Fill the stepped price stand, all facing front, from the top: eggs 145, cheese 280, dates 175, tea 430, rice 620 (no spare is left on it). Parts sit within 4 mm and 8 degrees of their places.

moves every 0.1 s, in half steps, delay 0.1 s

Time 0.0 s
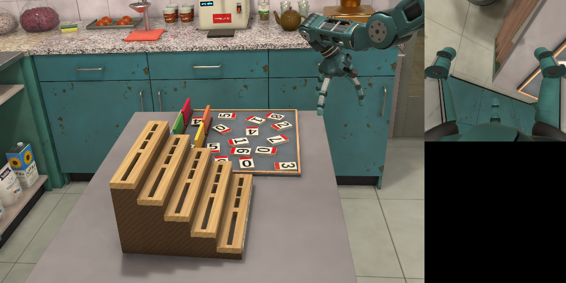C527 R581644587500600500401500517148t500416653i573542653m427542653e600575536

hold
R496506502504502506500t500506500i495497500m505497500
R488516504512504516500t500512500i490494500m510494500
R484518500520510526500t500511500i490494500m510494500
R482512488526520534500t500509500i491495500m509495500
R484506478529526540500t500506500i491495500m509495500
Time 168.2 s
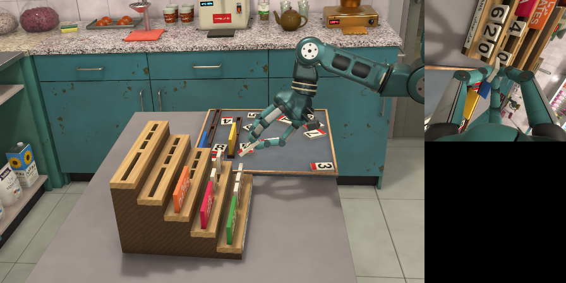C527 R514628499422558476439422511008t500485653i509505651m491505651e609593492

R478494480544420525500
R478494480544418523500
R478492482544418521500
R478490482544420519500
R476490482546420519500
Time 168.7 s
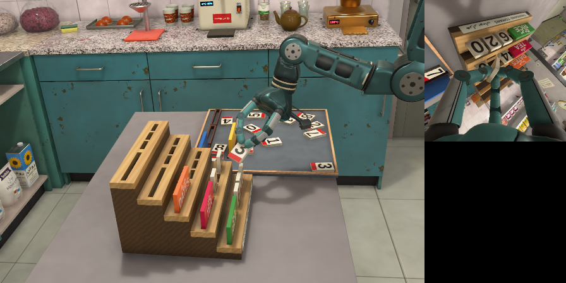C527 R508626493441559445477422441008t500485653i509505651m491505651e600592495

R474490484548420517500
R474488482550422515500
R474488482552422513500
R476490482556424511500
R478490480558426507500
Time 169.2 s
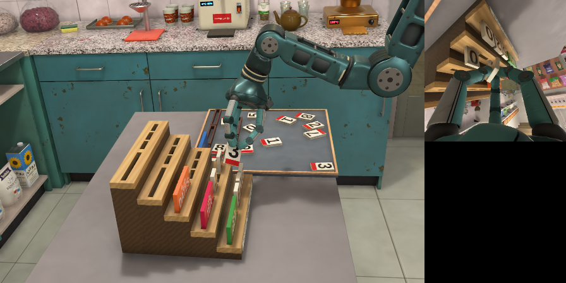C527 R502624489476581446543459419008t500485653i509505651m491505651e587589495

R480490478558428503500
R480490478560428501500
R478492476562428501500
R476496476560430503500
R474506478550442505500
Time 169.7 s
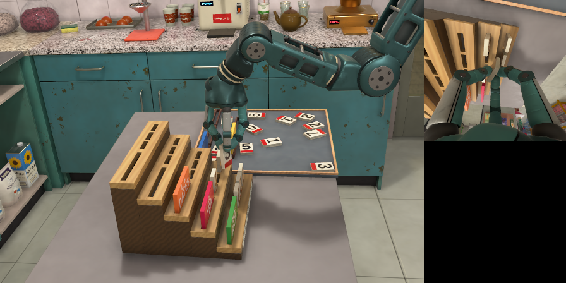C527 R496622484497600492590499456008t500485653i509505651m491505651e576585488

R474516482538456504500
R482524490520474504500
R492526498508488502500
R500518502
hold
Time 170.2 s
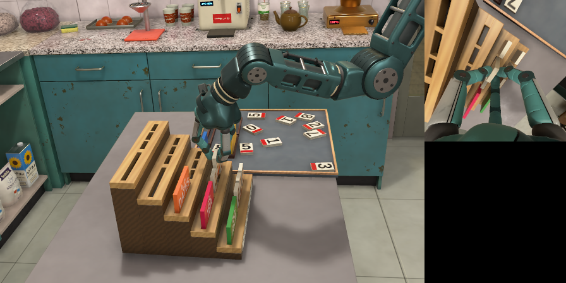C527 R491627481494599516599508485008t500485653i509505651m491505651e576584483

hold
hold
hold
R500502500
R498506502
R498510502
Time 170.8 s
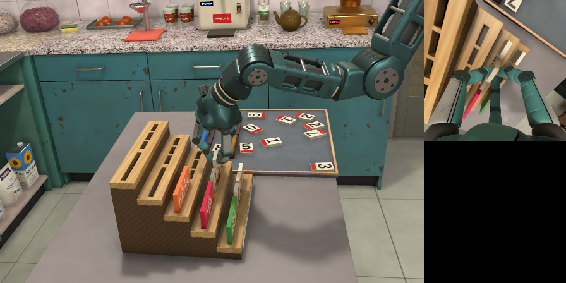C527 R491628481494599515599509485008t500485653i509505651m491505651e576585483

R500508500
R500508498
R500506496
R498504496
R498502496
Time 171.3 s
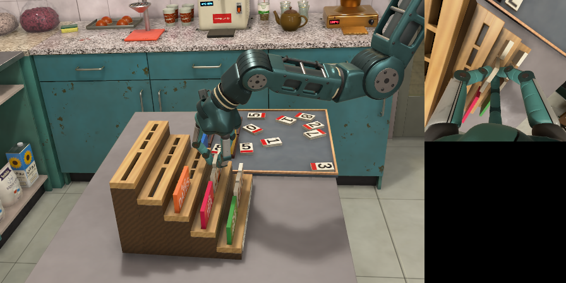C527 R491630481494599515599508485008t500485653i509505651m491505650e576585483

R500504498496500500500
R502508504490500502500
R502508508486500504500
R502508510486500502500
R500508508488500502500
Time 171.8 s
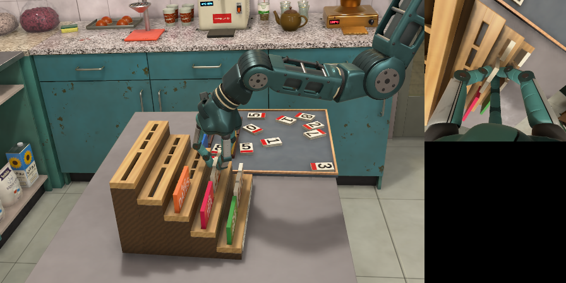C527 R491632481492599507598509484008t500485653i509505651m491505650e577585484

R500508508490500502500
R500506506494500502500
hold
R500502500
hold
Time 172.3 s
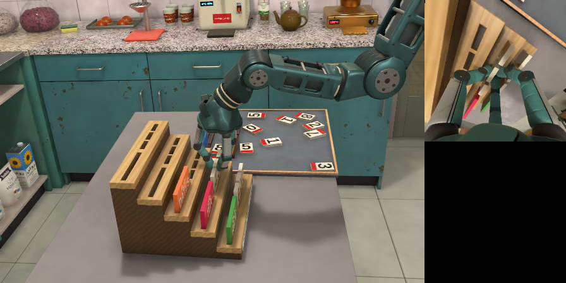C527 R491633483491600501598509484008t500485653i509505650m491505650e579586487

hold
Rt500508497i495497498m505497498
Rt500502499i499499499m501499499
Rt500499500i501500500m499500500
Rt500499500i502501500m498501500
Rt500499499i502501500m498501500
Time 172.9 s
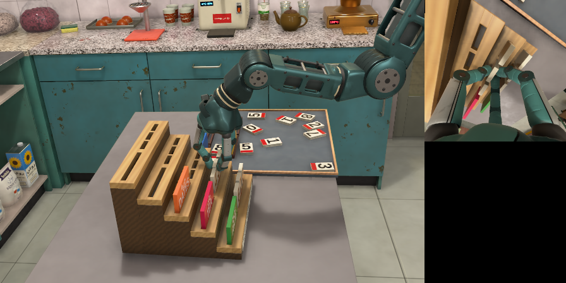C527 R491633483491600501598509484009t500483654i509505651m490505650e579586486

Rt500498499i503502500m497502500
Rt500497499i503502500m497502500
hold
R500496500t500499500i502501501m498501501
R500484500i502501501
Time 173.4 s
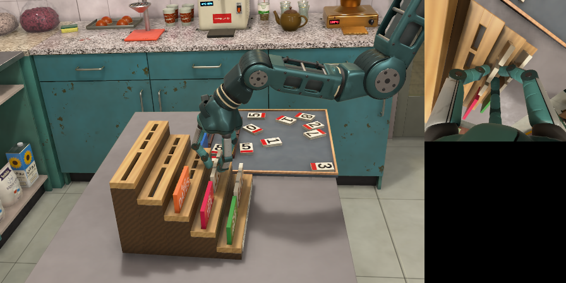C527 R491633483491600501598509484017t500480653i513508651m487508650e579586486

R500470504m499501501
R502462512500502500500t500501500i502501501m498501501
R508464530500508500500t500497500i505503501m495503501
R517476566502518502500t500491500i510506501m490506501
R529492600504524502500t500489500i511506501m489506501
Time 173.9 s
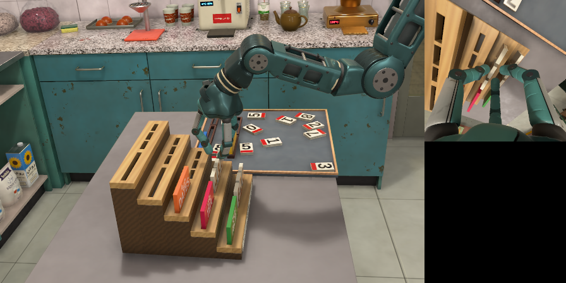C527 R492625488491600502597510479024t500478653i517510652m483510652e578586487

R532506616504528502500i508505500
R532518620506530502500
R532524622506532504500
R532526620506530504500
R532526620508530504500
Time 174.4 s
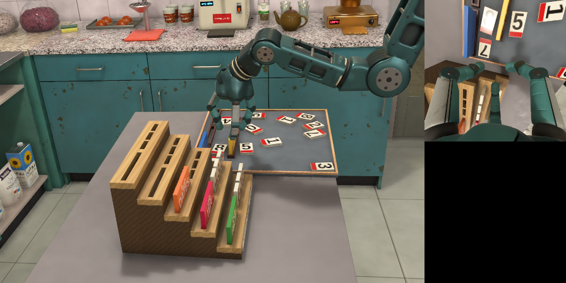C527 R501628520489599509588514454045t500468653i527515652m473515653e586589495

R532526620508530504500
R532524620506530504500
R532524622506530504500
R532526620506528506500
R528532616506526508500
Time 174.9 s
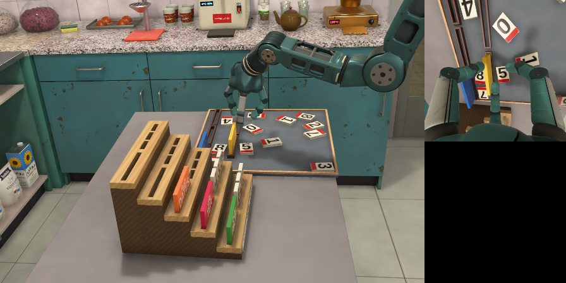C527 R510636554489598517571519432046t500468653i527515652m473515653e588589502

R515542608504524508500
R503550590502520508500
R499546552500512506500
R500536518
R498518502
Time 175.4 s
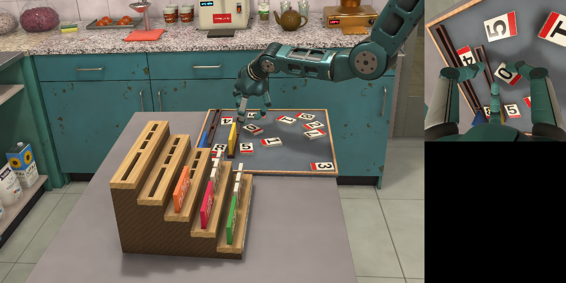C527 R514647577486597519556524421046t500468653i527516652m473515653e584585512

hold
hold
hold
hold
hold
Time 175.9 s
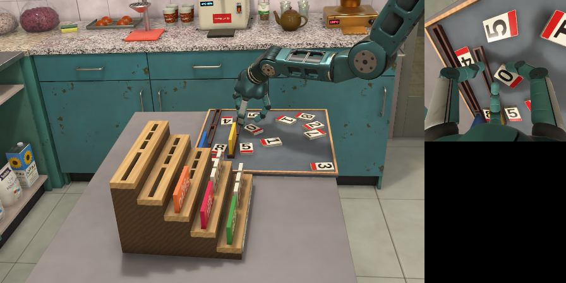C527 R513649577486597520556524421046t500468653i527516652m473515653e583585512

hold
hold
R500510498
R500520498
R498518500
R498514500
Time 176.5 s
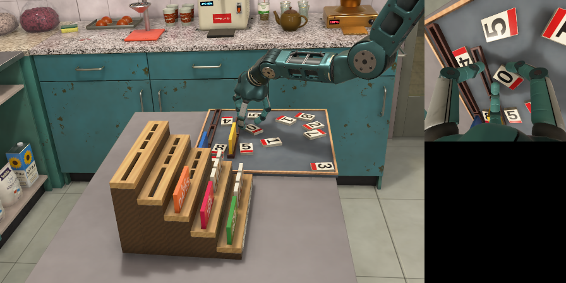C527 R513651577486597520556524421046t500468653i527516652m473515653e583585513

R500510500
R502506500500502500500t500504500i498499500m503498500
R502508500t500506499i496498500m504498500
Rt500506499
Rt500502500i499499500m501499500
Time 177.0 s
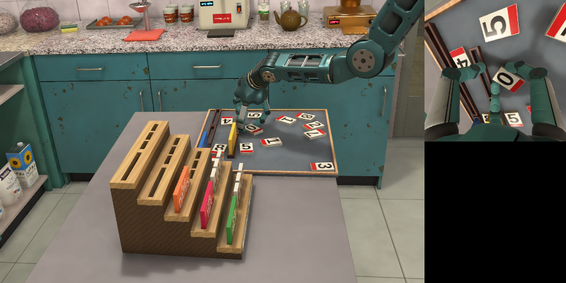C527 R513653577486597520556525421042t500471653i526515652m475514652e582584513

Rt500503499i496498498m505497498
hold
hold
R502500498i496498499
R504492498
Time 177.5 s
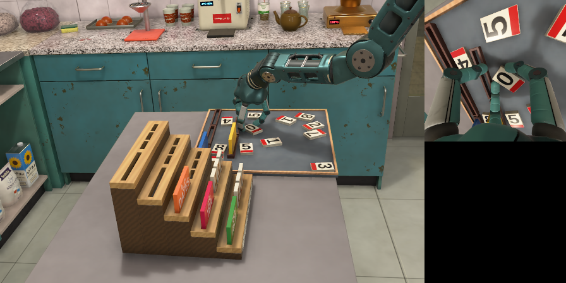C527 R513653577486597521556525421038t500474652i525515652m476514652e582584513

R502484500m504498499
R500480500
R500486500
R500494500
hold
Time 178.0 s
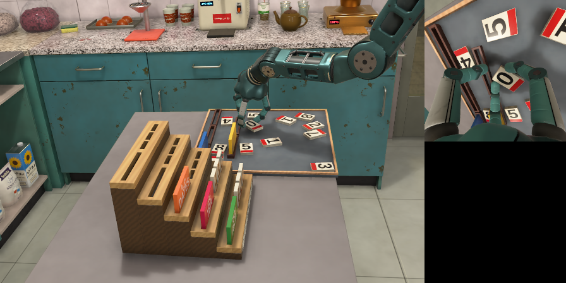C527 R513649577486597520556524421037t500476651i525515652m476514652e583585512

R500500500
hold
hold
R500494500
R500490502
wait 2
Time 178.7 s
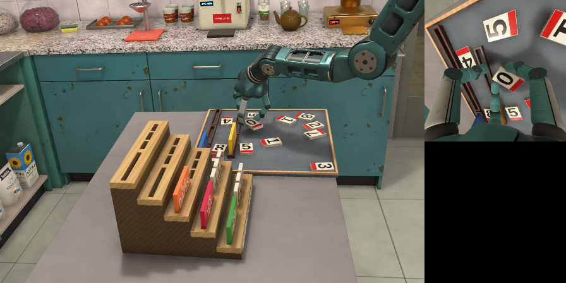C527 R513648577486597520556524421037t500476651i525515652m476514652e583585512

hold
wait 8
R516498488496510498500
R536494472492522496500
R563490453490540496500
R587490435490554494500
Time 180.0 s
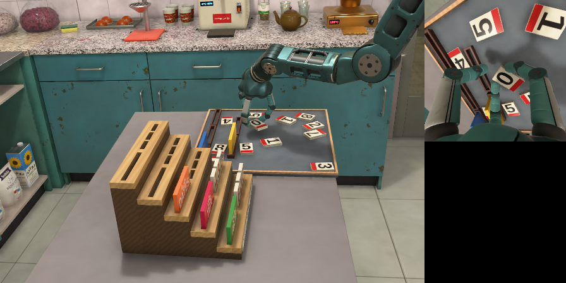C527 R519647573490598518546520414037t500476651i525515652m476514652e585586510

R601492423492564494500
R605496419494568496500
R605496419498568496500
R605496419502570496500
R603494419504570498500
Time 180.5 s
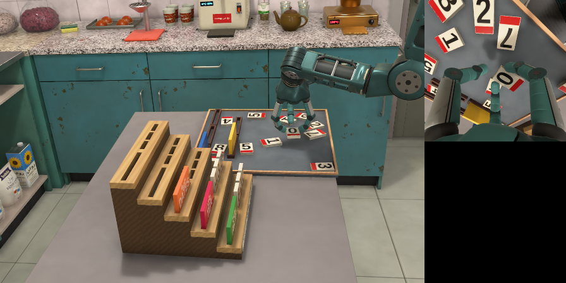C527 R547645551503599515488515402037t500476651i525515652m476514652e601592497

R603496421504568498500
R591510431504558498500
R573524445502546498500
R542530469500528498500
R514530488
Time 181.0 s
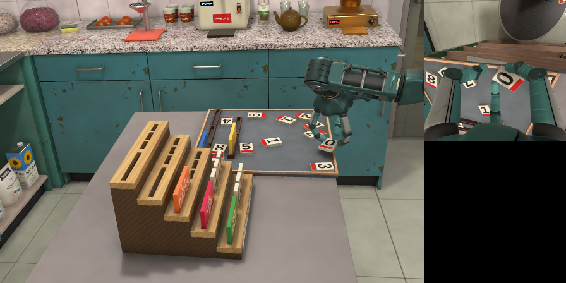C527 R571648533511598516440519422037t500476651i525515652m476514652e616593489

R500524498
R498516500
R500512500
R500512500
hold
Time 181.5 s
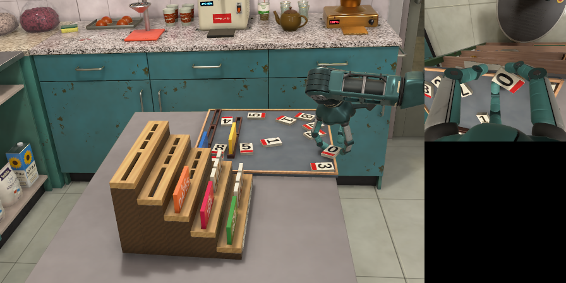C527 R571653533512598515439519423037t500476651i525515652m476514652e616593489

R500502500
R500490500
R496476498500504502500
R482470492496518518500
R468474486490534534500
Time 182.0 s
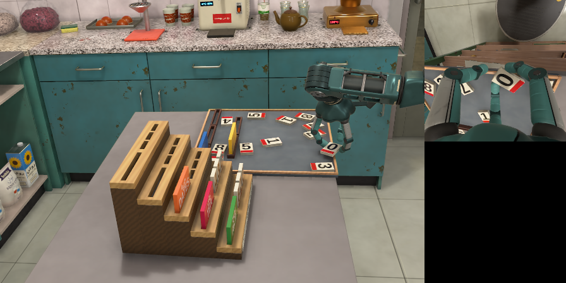C527 R570650532510599514436517425037t500476651i525515652m476514652e616593489

R454490475483550548500
R444502469477562556500
R440502463473568556500
R440496461471572552500
R443490459467576544500
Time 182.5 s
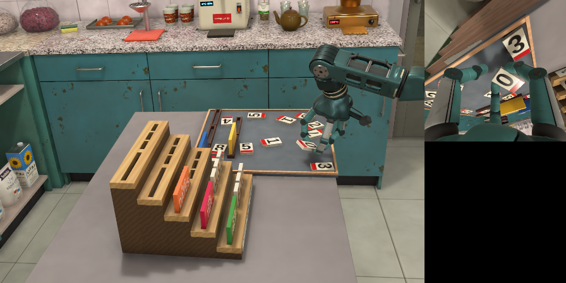C527 R555648524467594503410469470037t500476651i525515652m476514652e617593488

R445488457464578536500
R447494453458578521500
R447504451452578509500
R449508453448576497500
R453510453444572487500
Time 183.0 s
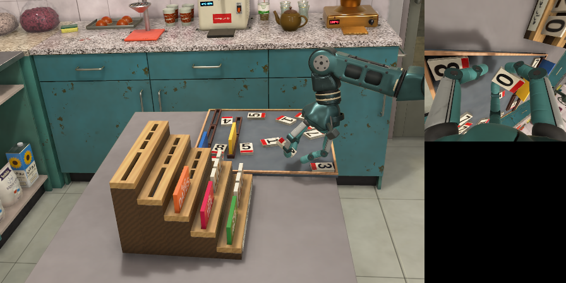C527 R540646512449586503427455551037t500476651i525515652m476514652e616593489

R457506453442568475500
R461500453440564467500
R465496458439556459500
R468492462439550453500
R470492466439546451500
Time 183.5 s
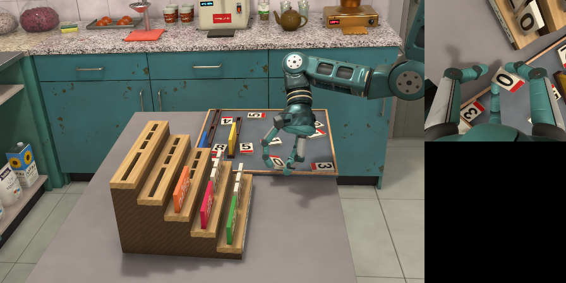C527 R529647499472594478470513594037t500476651i525515652m476514652e601592496

R476498472443542451500
R486510486456534461500
R494520500474524476500
R500524506488514488500
R502520508
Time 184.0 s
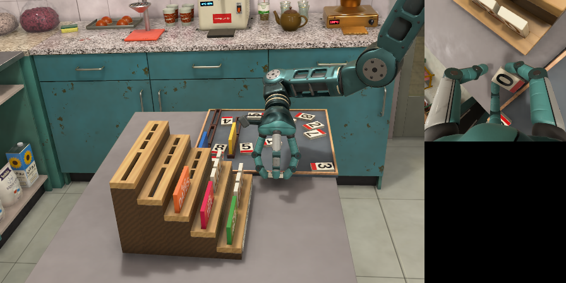C527 R526649493492585447511553584037t500476651i525515652m476514652e586587506

R502508508506500500500
R500498506512500500500
R502488506522500496500
R502482506532500494500
R502482510540500495500
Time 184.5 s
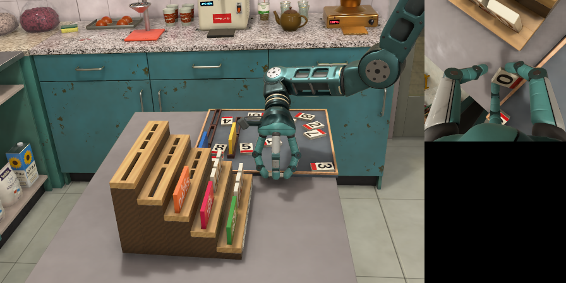C527 R526649496494590458514543589037t500476651i525515652m476514652e587588505

R502486516542500495500
R502492518540500495500
R502500518536500494500
R502504516528500494500
R502504512520500496500
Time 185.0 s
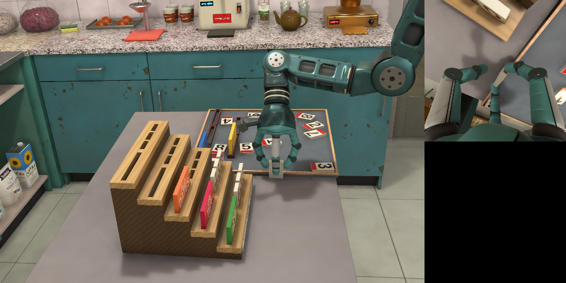C527 R527647501499600493515507599037t500476651i525515652m476514652e591590499

R502502506510500498500t500498500i498499499m502499499
Rt500494501i501501500m498501500
Rt500492501i503502500m495503500
Rt500493501i503502500
hold
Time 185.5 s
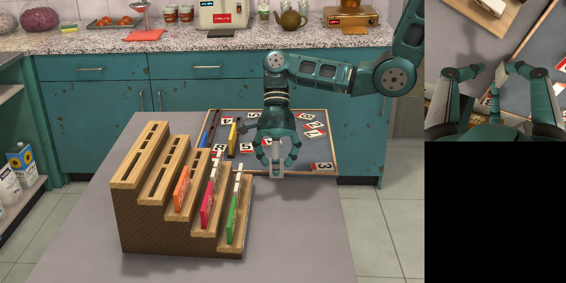C527 R527648502500600500515500599046t500469652i527516652m473515652e592590498

R500500502
R502496508
R502492514
R502490516502504500500
R502492512502512500500
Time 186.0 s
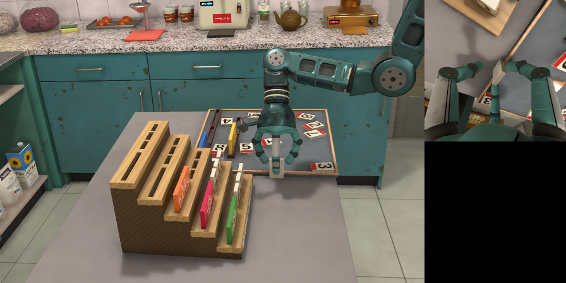C527 R527646505500600500515500599050t500467653i529517652m471517652e592590498

R502496504500532500500
R500500498500556500500
R500500496500574500500
R500500494500584500500
R500500494500584502500
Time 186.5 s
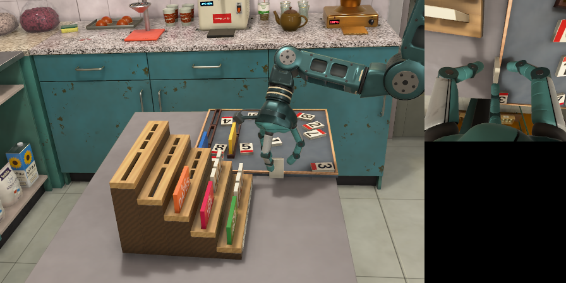C527 R527646505501600500559500581050t500467653i529517652m471517652e598592496

R500500494500578502500
R500500494500560500500
R498500496500536500500
R498500498500518502500
hold
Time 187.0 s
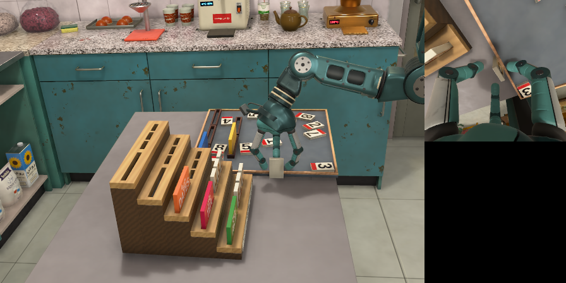C527 R527646504500600500593500538050t500467653i529517652m471517652e606593492

hold
R502500500
hold
hold
hold
R502500500500500498500
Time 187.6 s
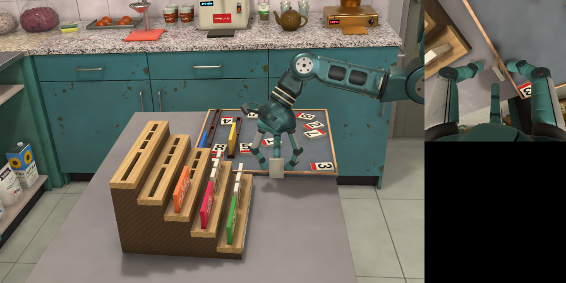C527 R527646504499600500593501537050t500467653i529517652m471517652e607593492

hold
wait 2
R498500502t500506500i496498500m505497500
R498498504t500511500i491495500m509495500
Rt500512500i490494500m510494500
R500500502t500505500i495497500m504498500
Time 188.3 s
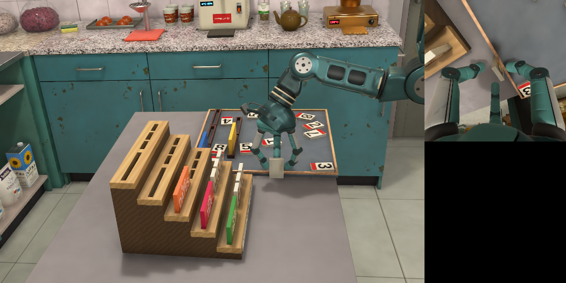C527 R527646504500600500593500537041t500472653i526515652m475514652e607593492

R500502502t500503500i496498500m504498500
R500502504t500503499i497498499m503498499
R500500502t500507498i493496497m508496497
Rt500504500i497498500m503498500
Rt500503501i498499501m502499501
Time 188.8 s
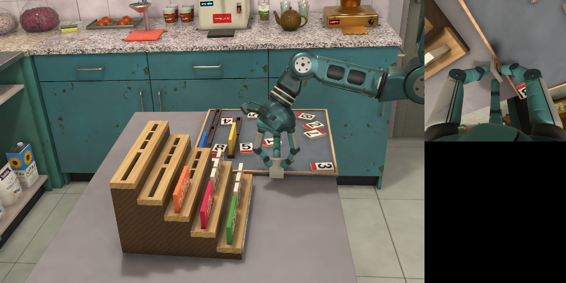C527 R527646505500600500593500537022t500481652i517510651m483510651e607593492

Rt500503501i499499502m501499502
Rt500504501i497498501m503498501
Rt500505500i496498500m504498500
Rt500501500i499500500m505497500
Rt500503498i496498498m503498498
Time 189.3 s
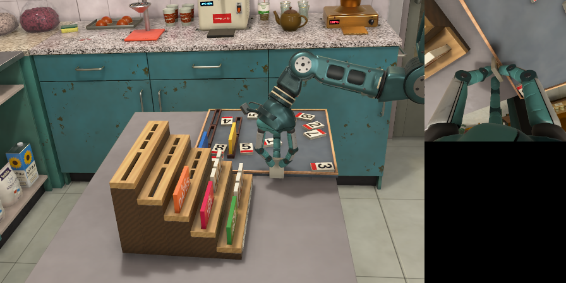C527 R527646505500600500593500537013t500487653i514508653m487507653e607593492

Rt500506496i491495495m506496496
Rt500509495i487492493m509495494
Ri487492493
R500498500t500506498
R500486500i488493493m506497497
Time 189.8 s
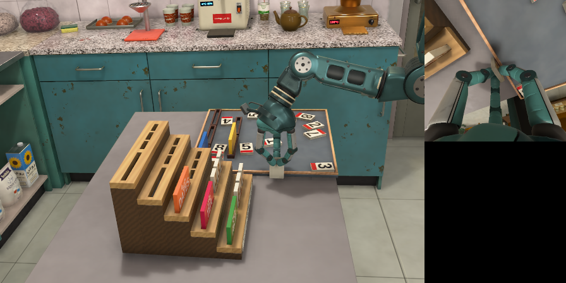C527 R527646505500600500593500537007t500491651i514508653m492505651e607593492

R500470500502500500500m506498497
R494456500508492502500m505498497
R488448498514478504500i488492493m505498497
R476452496530454506500i488492493m505499497
R466464494546432507500i488492493m505499497
